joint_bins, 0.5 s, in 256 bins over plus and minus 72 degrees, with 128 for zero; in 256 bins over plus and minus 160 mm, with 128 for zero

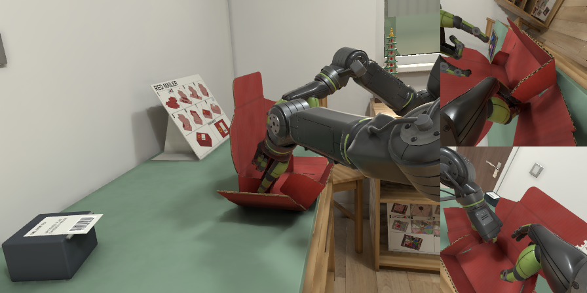R joints 17 19 -27 121 19 -71 18, 477 -63 924, 23 21 -95, 88 36 30, 77, tips 15 1 125, 24 92 126, 7 93 126, -10 40 66, -22 39 59. L joints 42 29 -59 91 -126 47 129, 529 43 823, 50 3 -87, -3 100 1, 0, tips 14 -38 124, 24 -49 125, 6 -51 124, -10 -43 56, -22 -42 50. Torso joints 451. Base. Camera 327 802 1132, 35 -90 -25, -94 -34 -10

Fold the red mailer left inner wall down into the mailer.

143 120 120 113 115 125 151 202 128 128 128 128 128 128 128 128 128 128 128 128 128 128 128 128 128 128 128 128 128 128 1 128 128 128 128 128 128 128 128 128 128 128 128 128 128 128 129 128 128 128
